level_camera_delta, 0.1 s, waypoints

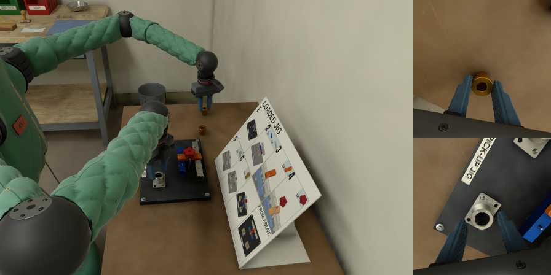R -124 699 735, 0 100 1, 61 -1 80, 44. L 22 727 1166, 0 100 0, -88 0 -47, 29. Camera 764, 3 61 80, 100 -4 0

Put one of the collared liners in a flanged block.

R500490500499501500500 L500490500500501499471
